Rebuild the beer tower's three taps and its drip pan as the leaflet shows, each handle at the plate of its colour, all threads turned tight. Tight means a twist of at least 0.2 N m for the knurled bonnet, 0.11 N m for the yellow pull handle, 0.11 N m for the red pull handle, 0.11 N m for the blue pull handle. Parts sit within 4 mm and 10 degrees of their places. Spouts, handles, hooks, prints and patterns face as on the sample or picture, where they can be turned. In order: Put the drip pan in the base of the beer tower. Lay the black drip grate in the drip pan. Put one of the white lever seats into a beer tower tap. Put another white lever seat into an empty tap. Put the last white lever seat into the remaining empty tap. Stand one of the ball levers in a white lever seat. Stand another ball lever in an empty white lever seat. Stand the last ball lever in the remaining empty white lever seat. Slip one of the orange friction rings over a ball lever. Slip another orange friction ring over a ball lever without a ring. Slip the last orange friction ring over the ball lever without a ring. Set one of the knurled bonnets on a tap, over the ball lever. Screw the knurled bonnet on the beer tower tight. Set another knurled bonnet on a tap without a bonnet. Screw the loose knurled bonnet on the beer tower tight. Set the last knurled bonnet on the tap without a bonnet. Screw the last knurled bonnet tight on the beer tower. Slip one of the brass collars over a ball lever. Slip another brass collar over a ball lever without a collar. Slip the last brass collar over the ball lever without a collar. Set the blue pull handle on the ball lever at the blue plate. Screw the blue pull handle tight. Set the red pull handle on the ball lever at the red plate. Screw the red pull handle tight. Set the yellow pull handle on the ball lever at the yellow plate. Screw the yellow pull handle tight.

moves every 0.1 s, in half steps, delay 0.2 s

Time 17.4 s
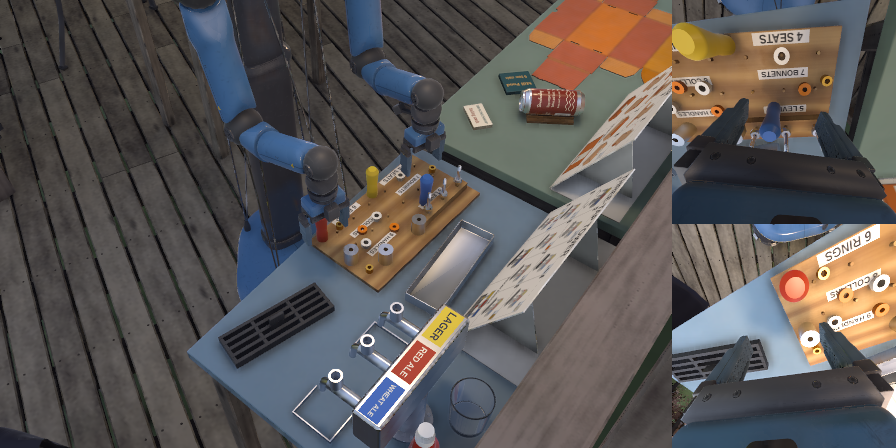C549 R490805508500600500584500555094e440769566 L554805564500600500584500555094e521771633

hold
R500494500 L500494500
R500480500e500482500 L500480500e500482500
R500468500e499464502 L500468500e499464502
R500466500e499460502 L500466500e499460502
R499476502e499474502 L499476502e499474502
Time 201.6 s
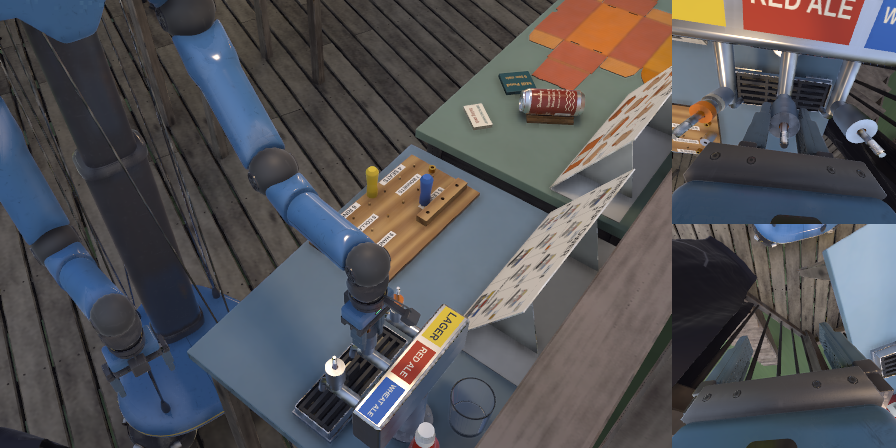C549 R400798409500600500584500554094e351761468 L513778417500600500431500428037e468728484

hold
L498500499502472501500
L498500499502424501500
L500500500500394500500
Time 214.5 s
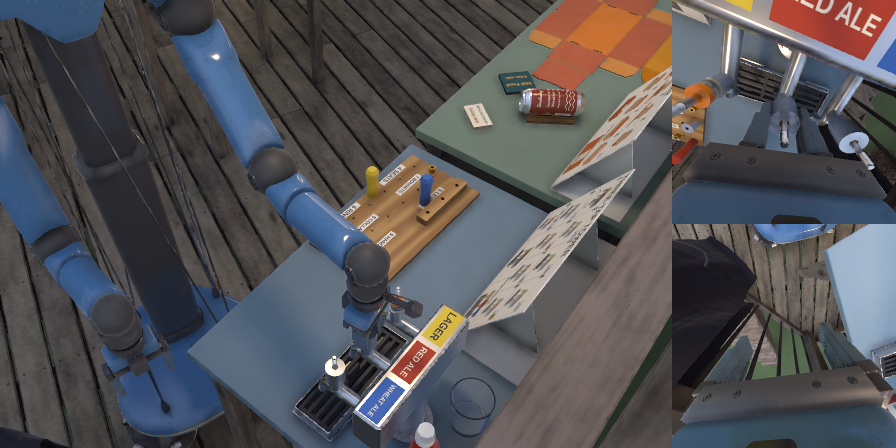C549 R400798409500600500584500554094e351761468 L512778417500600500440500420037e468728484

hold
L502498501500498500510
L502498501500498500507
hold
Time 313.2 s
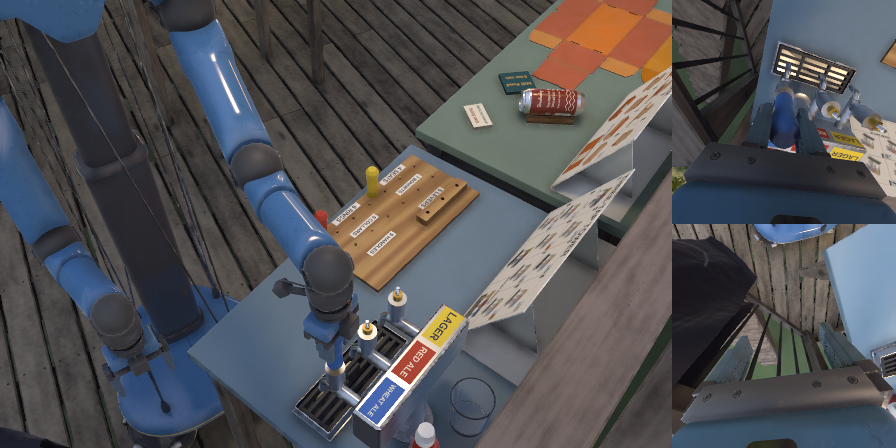C549 R400798409500600500584500554094e351761468 L497756399500600500565500576033e463712470

L499498502500618500500
L500500500500618500500
L500500500500620500500
L499498502500618500500
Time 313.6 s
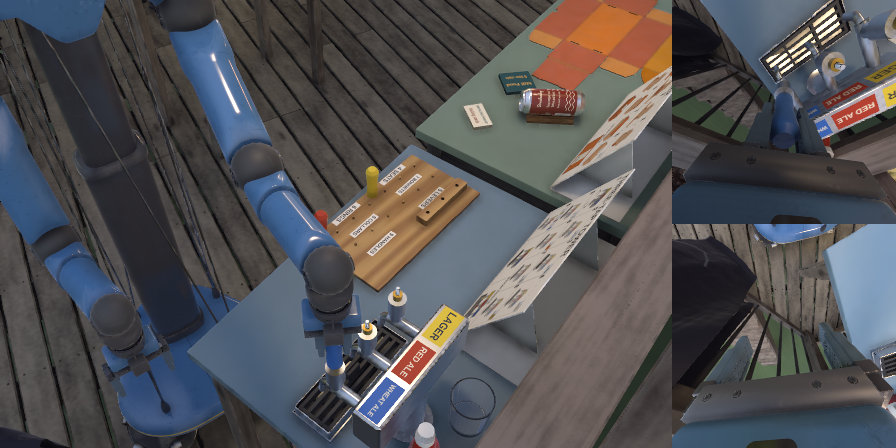C549 R400798409500600500584500554094e351761468 L497755399500600500600500509033e463712469

L499498502500618500500
L500500500500618500500
L500500500500618500500
L500498500498620499500
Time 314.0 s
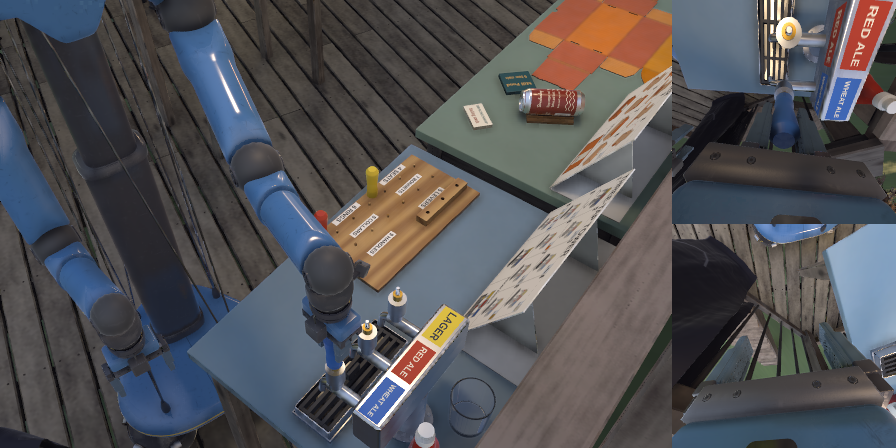C549 R400798409500600500584500554094e351761468 L497756399500600500560500420033e463711469

L500498500498620499500
L500498500500618500500
L500498500500618500500
L500500500500610500500
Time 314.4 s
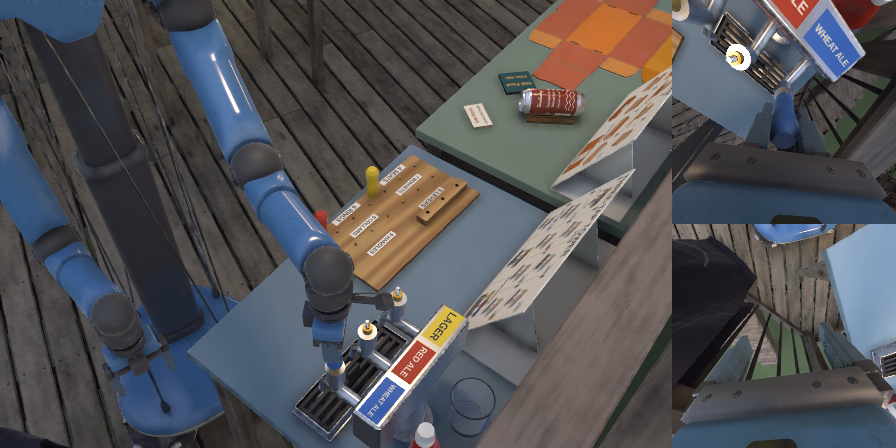C549 R400798409500600500584500554094e351761468 L497756399500600500485500401033e463711469

L500500500500568500500
L499498502500524500500
hold
hold
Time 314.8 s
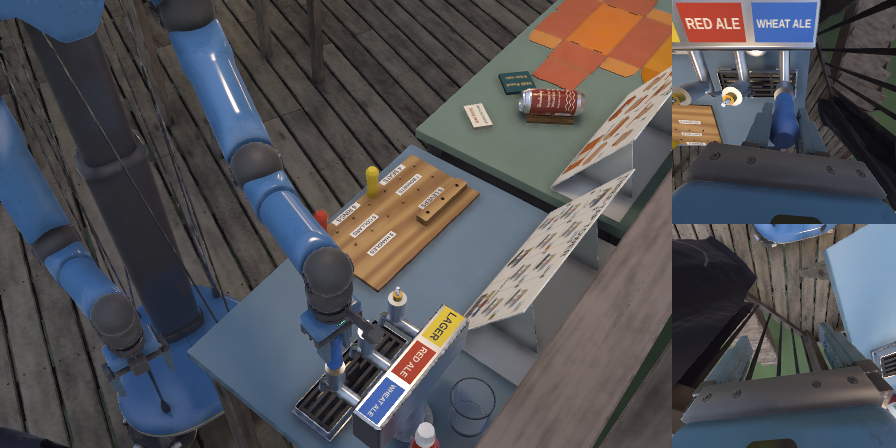C549 R400798409500600500584500554094e351761468 L497756399500600501422501438033e463711469

L500500500500500500510
L500500500500500500508
hold
hold
hold
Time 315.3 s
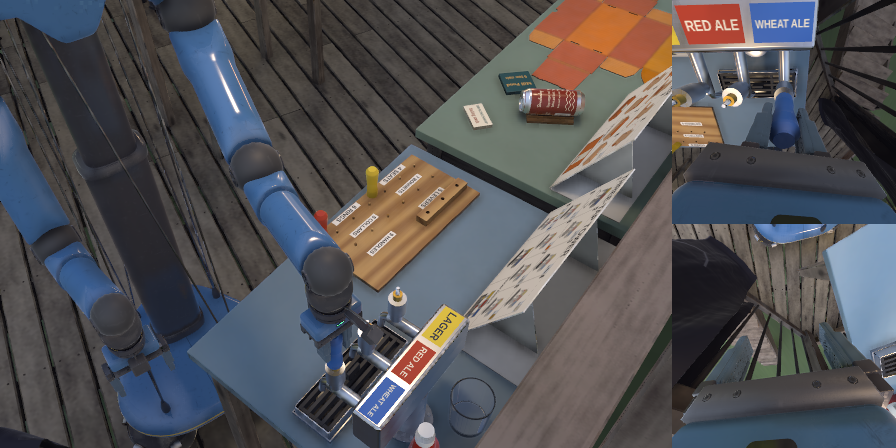C549 R400798409500600500584500554094e351761468 L497756399500600500421501438033e463711469

hold
L499498502500492500500
L499498502500450500500
L500500500500404500500
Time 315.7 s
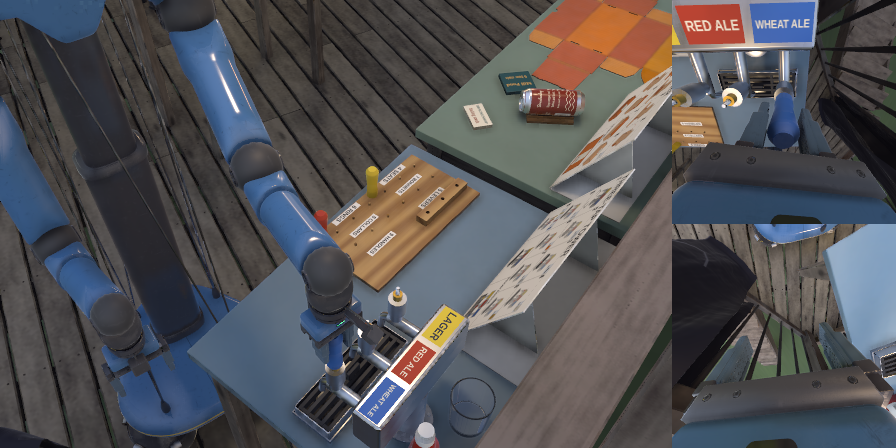C549 R400798409500600500584500554094e351761468 L497756399500600500421501438041e463711469

L500500500500386500500
L500500500498382499500
L499500502500382500500
L499500502500382500500
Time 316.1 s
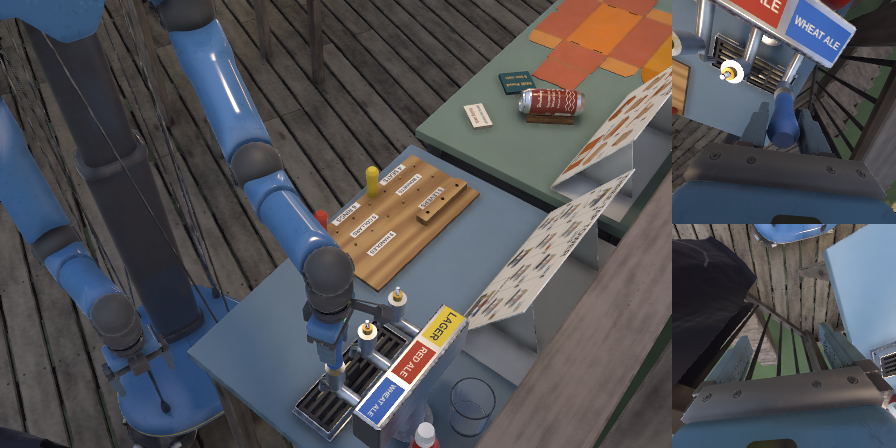C549 R400798409500600500584500554094e351761468 L497756399500600500459500409041e463711469

L500498500501382498500
L500498500500380500500
L500498500500380500500
L499500502500382500500
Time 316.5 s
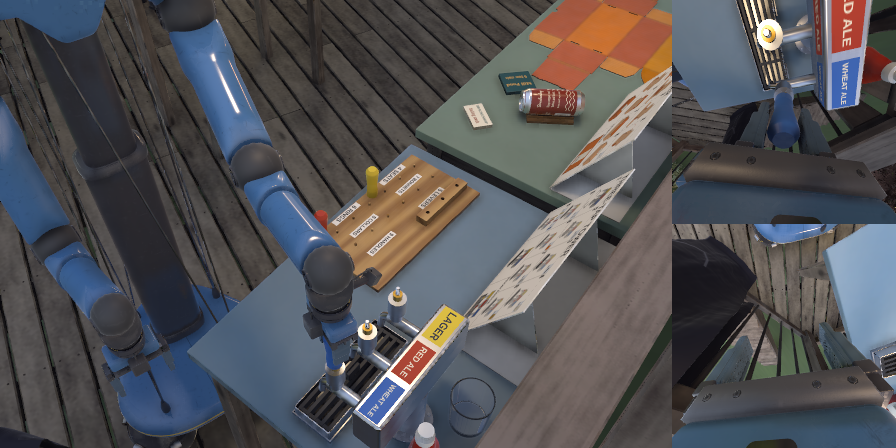C549 R400798409500600500584500554094e351761468 L497756399500600500555500417041e463712469

L499500502500382500500
L500500500500382500500
L500498500500382500500
L500498500500382500500
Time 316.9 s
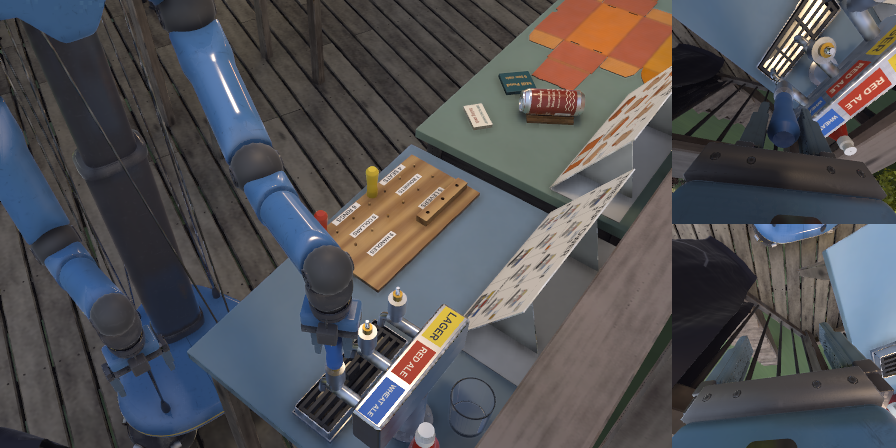C549 R400798409500600500584500554094e351761468 L497756399500600500600500492041e463712470

L499500502500382500500
L499500502500382500500
L500500500500382500500
L500498500500380500500
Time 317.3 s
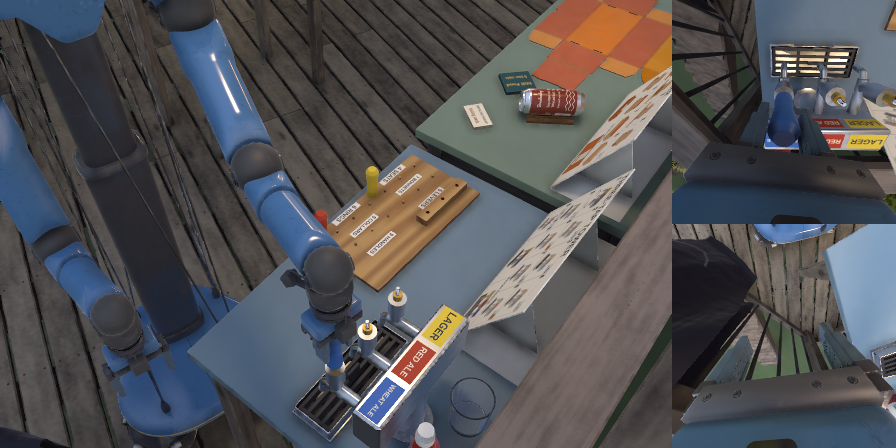C549 R400798409500600500584500554094e351761468 L497756399500600500568500573041e463712470

L500498500500380500500
L500500500500382500500
L500500500500382500500
L499498502500382500500
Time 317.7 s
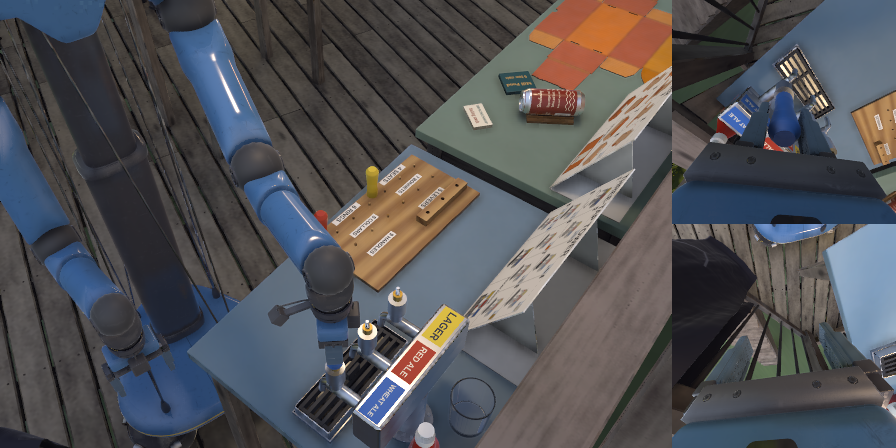C549 R400798409500600500584500554094e351761468 L497756399500600500496500600041e463711469

L499498502501382498500
L500500500501382498500
L498500499500382500500
L500500500500390500460
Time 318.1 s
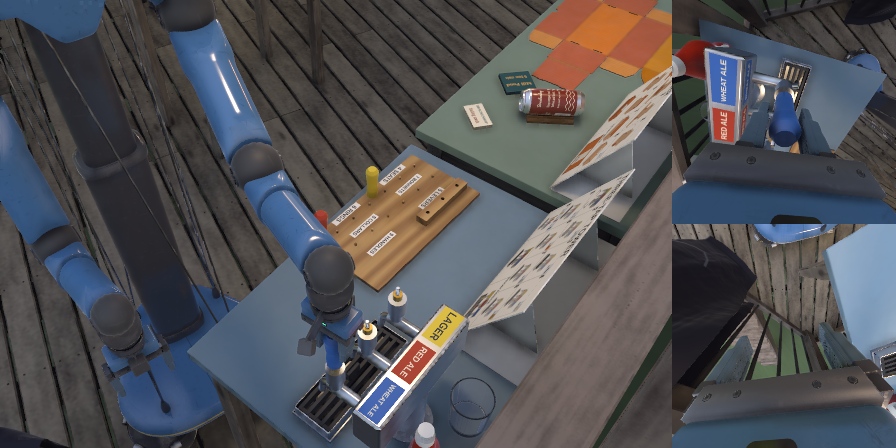C549 R400798409500600500584500554094e351761468 L497755399500600500420500559041e463711469

L500500500500430500500
hold
L499498502
L499498502500500500500
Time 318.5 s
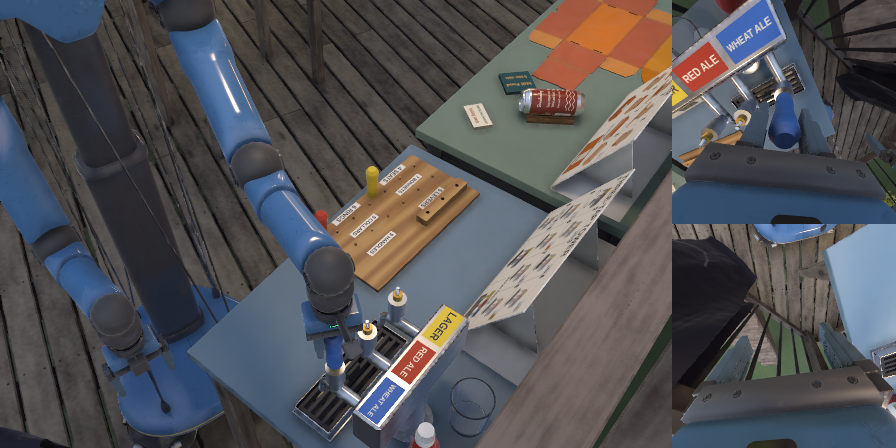C549 R400798409500600500584500554094e351761468 L497756399500600500402500478041e463711469

hold
L500498500500508500500
L500498500500548500500
L499498502500592500500
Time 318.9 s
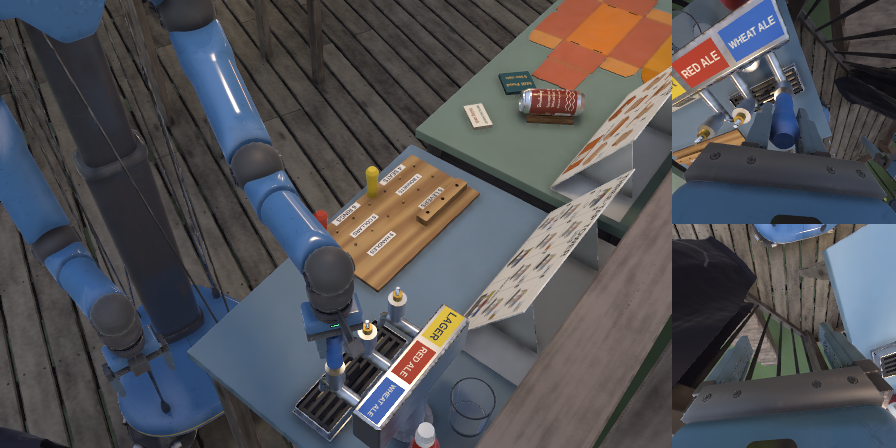C549 R400798409500600500584500554094e351761468 L497756399500600500403500477034e463711469

L499498502500610500500
L499500502500614500500
L500500500500614500500
L500500500500614500500
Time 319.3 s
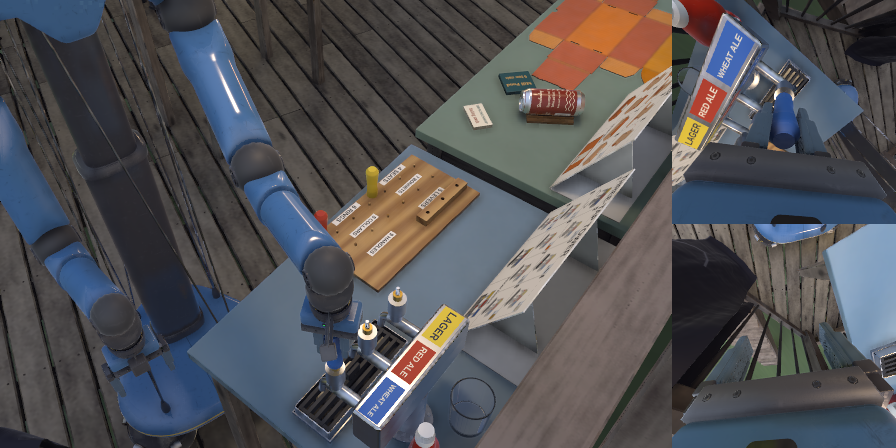C549 R400798409500600500584500554094e351761468 L497756399500600500403500523034e463711469

L499498502500614500500
L499498502500616500500
L500500500500614500500
L500500500500614500500
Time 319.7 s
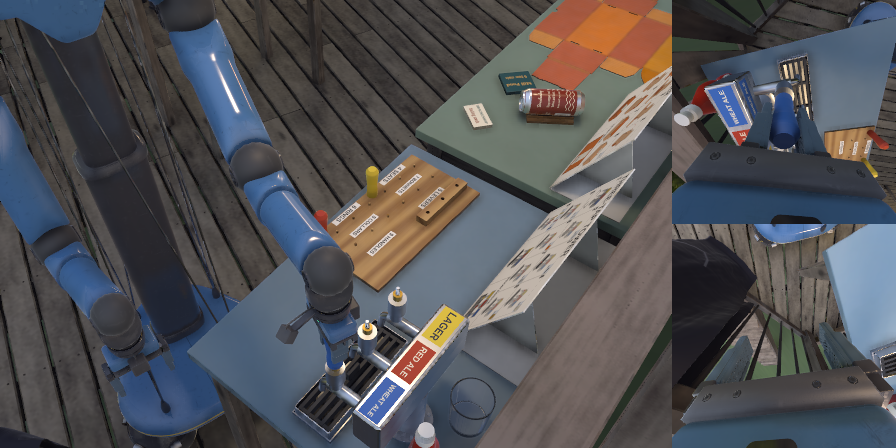C549 R400798409500600500584500554094e351761468 L497756399500600500455500589034e463712470

L500498500500616500500
L500498500500616500500
L500498500500614500500
L500498500500614500500
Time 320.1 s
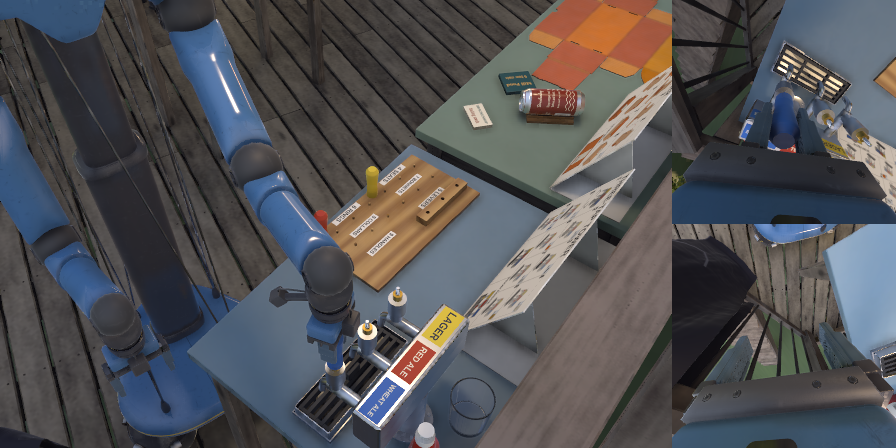C549 R400798409500600500584500554094e351761468 L497756399500600500549500587034e463712470

L499498502500614500500
L499498502500614500500
L500500500500614500500
L500500500500616500500
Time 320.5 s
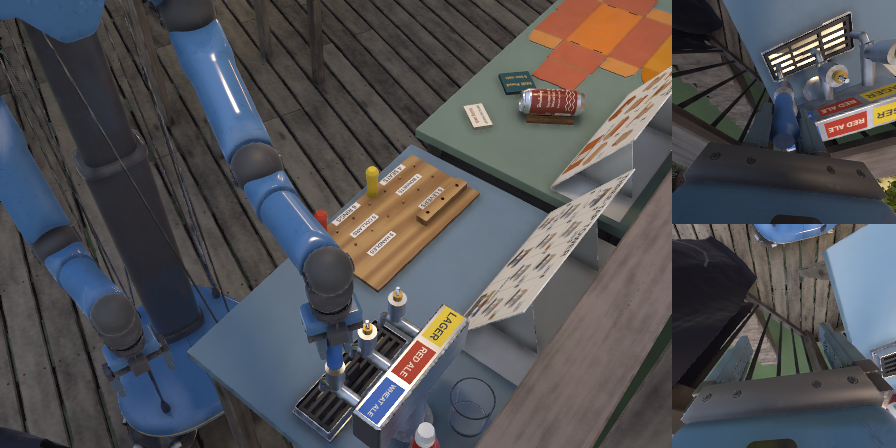C549 R400798409500600500584500554094e351761468 L497756399500600500598500519034e463712469

L500500500500616500500
L500498500500614500500
L500498500500614500500
L499498502500616500500
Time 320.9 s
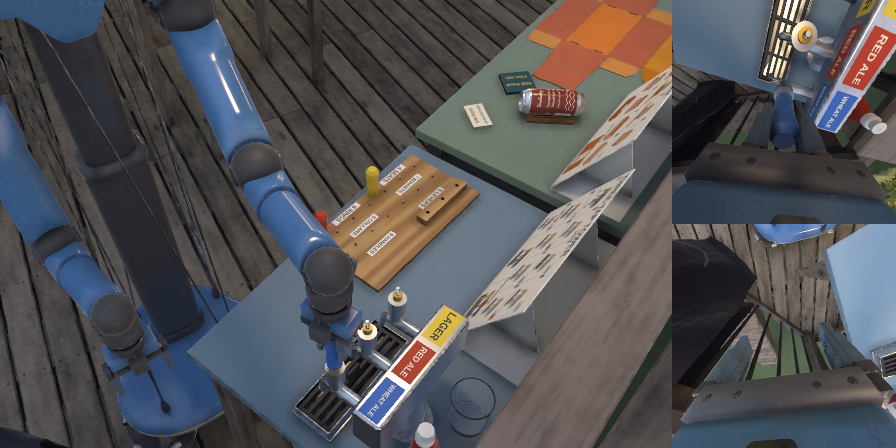C549 R400798409500600500584500554094e351761468 L497756399500600500584500446034e463711469

L499500502500614500500
L499500502500614500500
L500500500500614500500
L500498500500606500500
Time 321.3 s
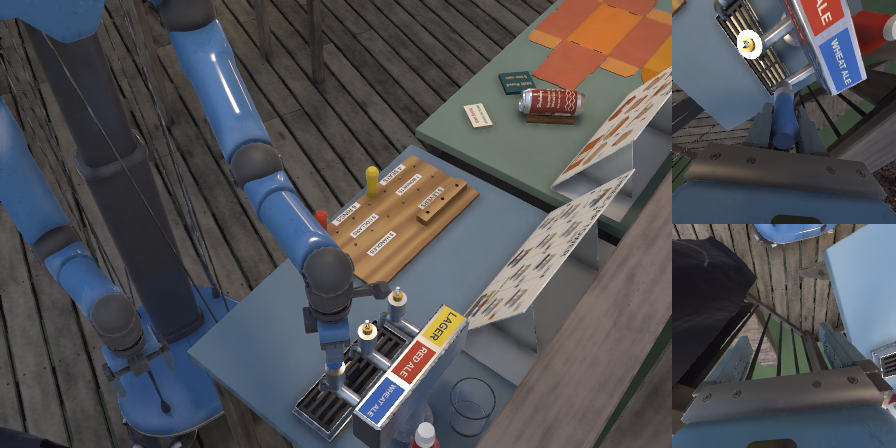C549 R400798409500600500584500554094e351761468 L497756399500600500502500400034e463711469

L502498501500568500500
hold
hold
hold
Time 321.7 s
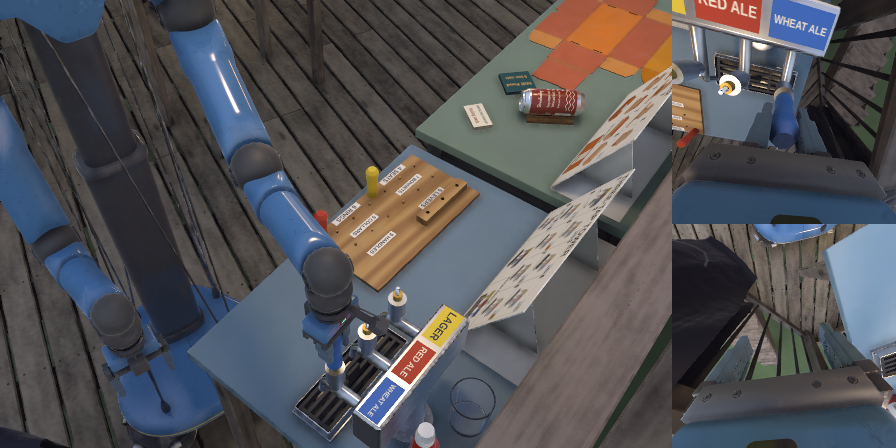C549 R400798409500600500584500554094e351761468 L497756399500600500436500423034e463711469

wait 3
L501498503
hold
hold
L502498501500522500500
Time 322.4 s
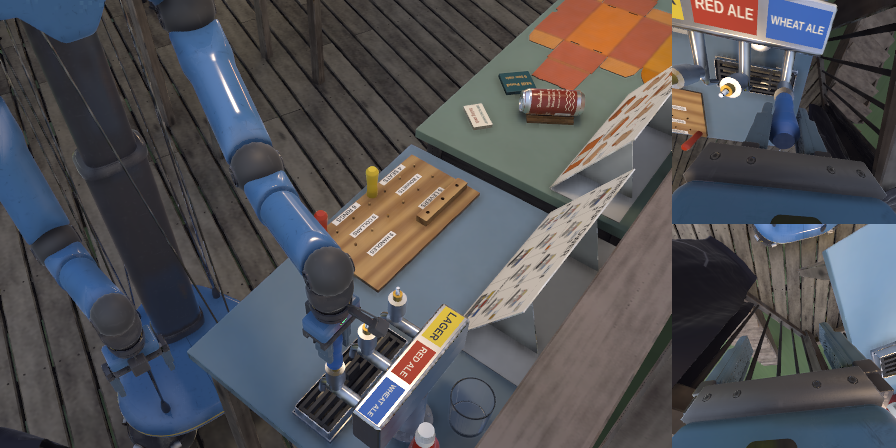C549 R400798409500600500584500554094e351761468 L497756399500600500435500424034e463711469

L502498501500540500500
L500498500501528498500
L499498502501510498500
hold
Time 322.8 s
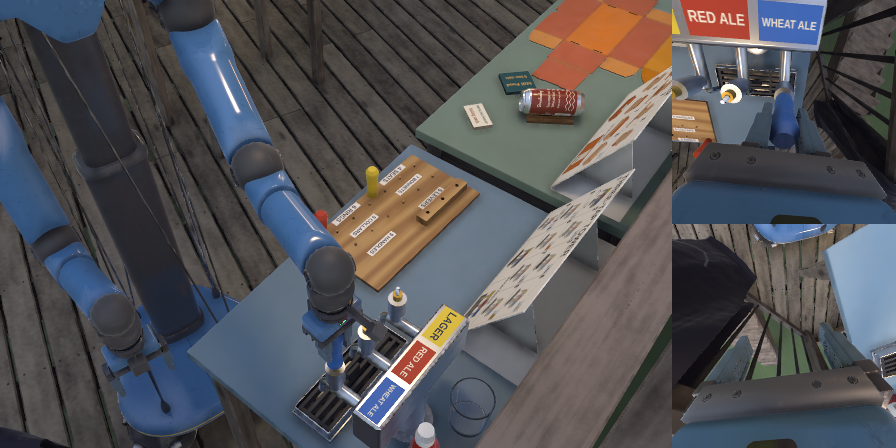C549 R400798409500600500584500554094e351761468 L497756399499600500427500432034e463711470

hold
L501498503500500500510
L501498503500500500507
hold
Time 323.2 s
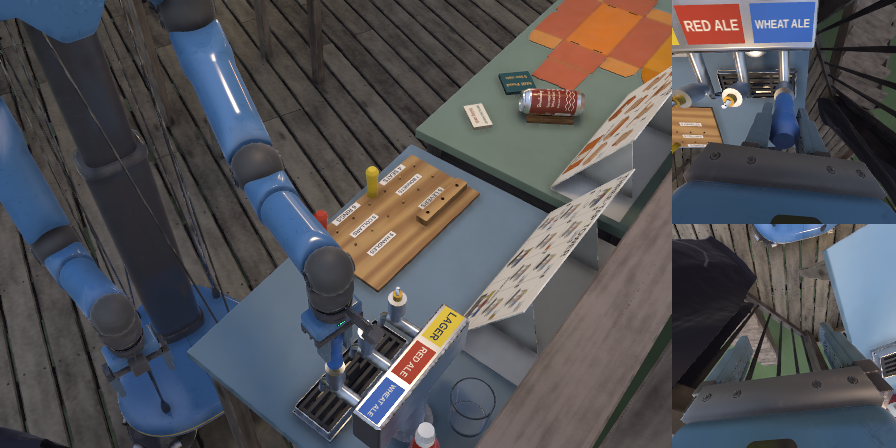C549 R400798409500600500584500554094e351761468 L497756399500600500421500438034e463712470

L500498500
hold
hold
L497500501501492498500
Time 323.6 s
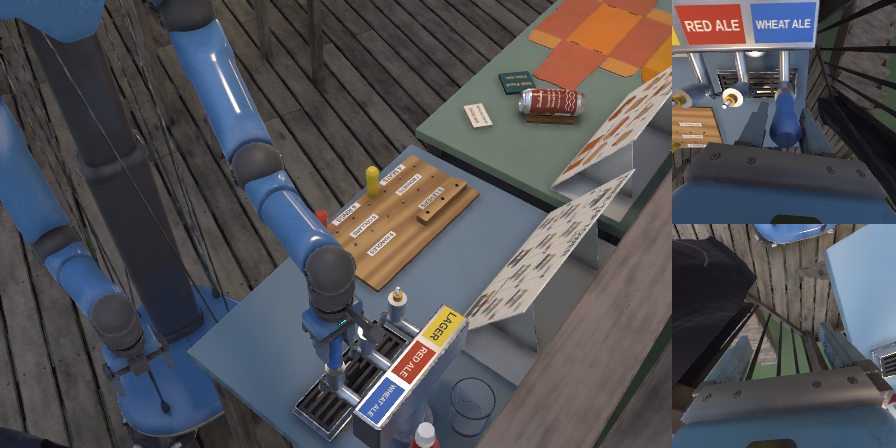C549 R400798409500600500584500554094e351761468 L497756399500600500421500438044e463711470

L499500502501452498500
L500500500500412500500
L500500500500394500500
L500498500500390500500
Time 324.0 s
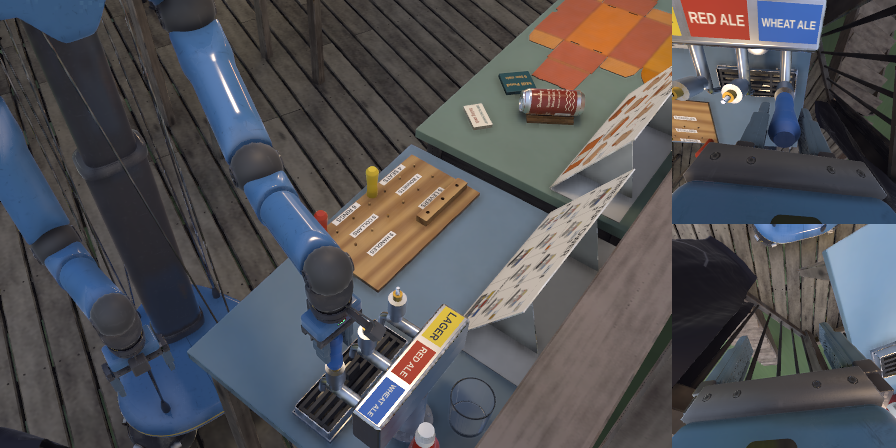C549 R400798409500600500584500554094e351761468 L497756399500600500432501427041e463712470

L499498502500388500500
L499500502500388500500
L500500500500390500500
L500500500500390500500
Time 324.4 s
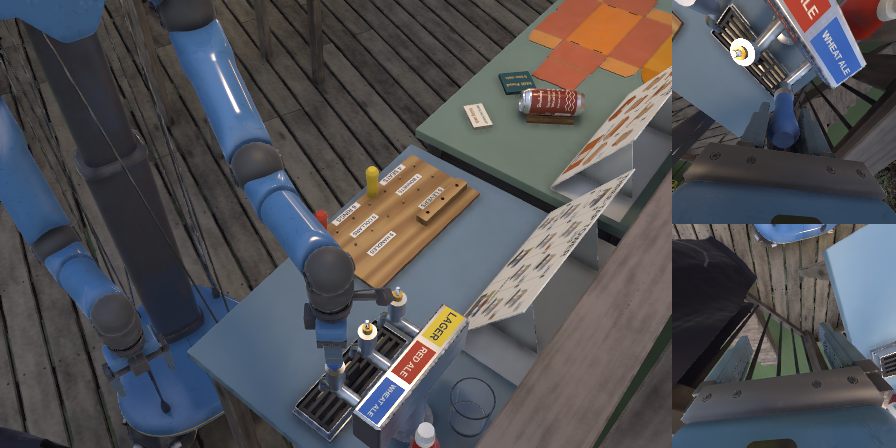C549 R400798409500600500584500554094e351761468 L497756399500600500497500400041e463711469

L500498500501388498500
L499500502501390498500
L500498500500390500500
L500500500500388500500
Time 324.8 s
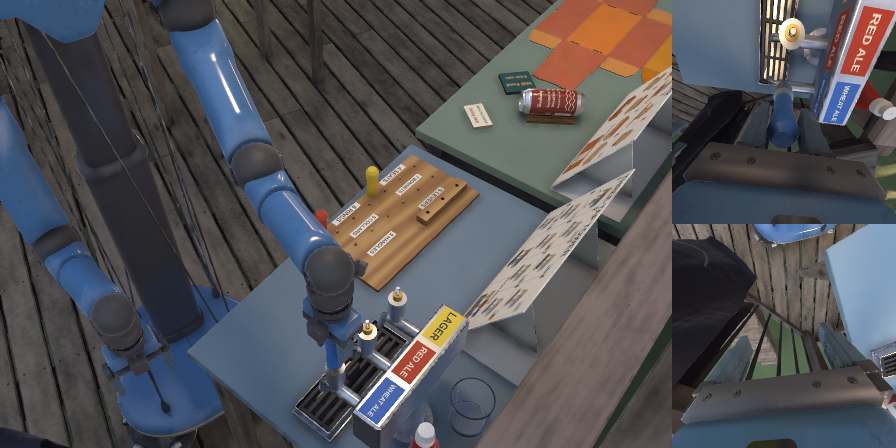C549 R400798409500600500584500554094e351761468 L497756399500600500580500439041e463711469

L500498500500388500500
L499500502500390500500
L499500502500390500500
L500500500500390500500
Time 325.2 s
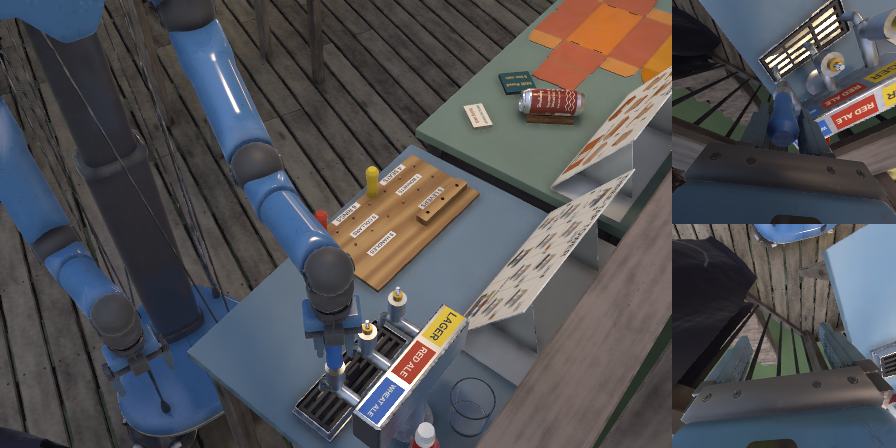C549 R400798409500600500584500554094e351761468 L497756399500600500600500509041e463711469

L500498500500390500500
L500498500500388500500
L499500502500388500500
L499500502501390498500
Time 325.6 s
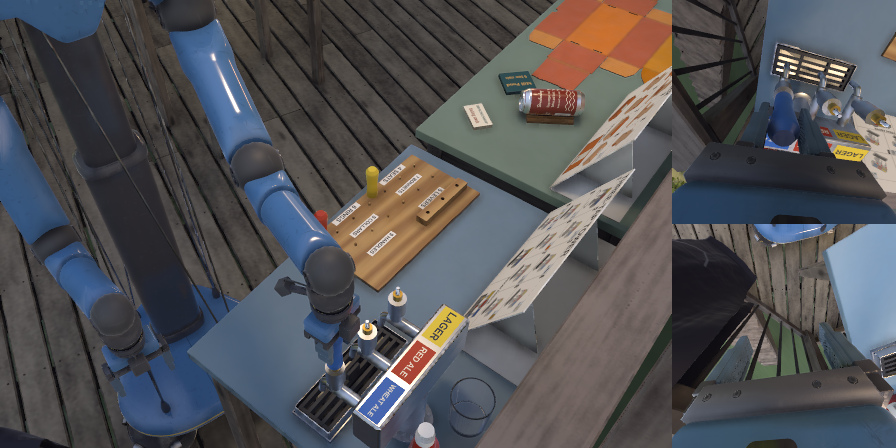C549 R400798409500600500584500554094e351761468 L497756399500600500560500580041e463711469

L500498500501390498500
L498498499498390499500
L500500500498388499500
L499500502500388500500
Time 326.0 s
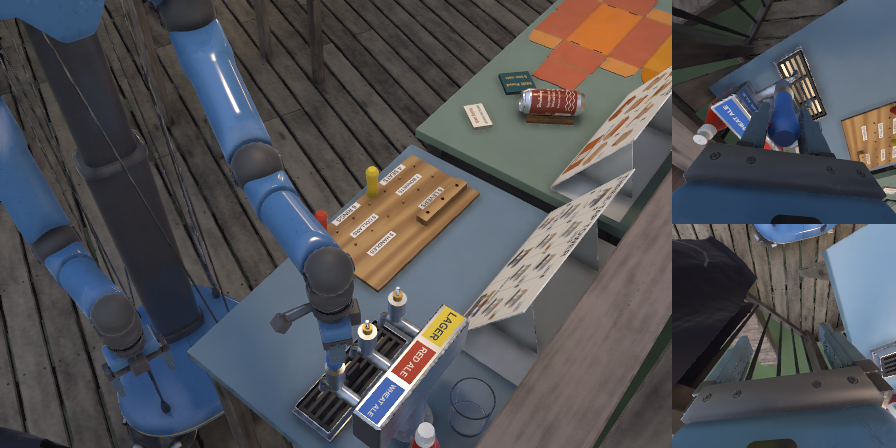C549 R400798409500600500584500554094e351761468 L497756399500600501480500598041e463711469

L500498500500390500500
L500500500500398500460
L500500500500436500500
L500498500500478500500
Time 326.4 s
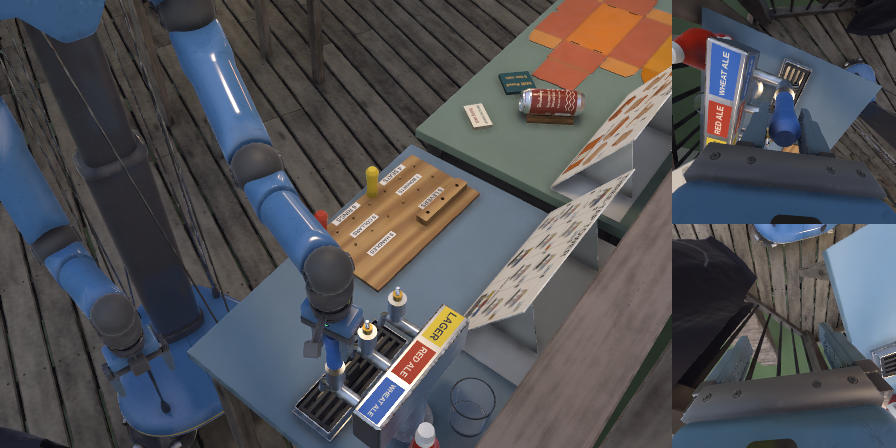C549 R400798409500600500584500554094e351761468 L497756399500600500409500541041e463712470

L499498502500496500500
hold
hold
L500500500500508500500
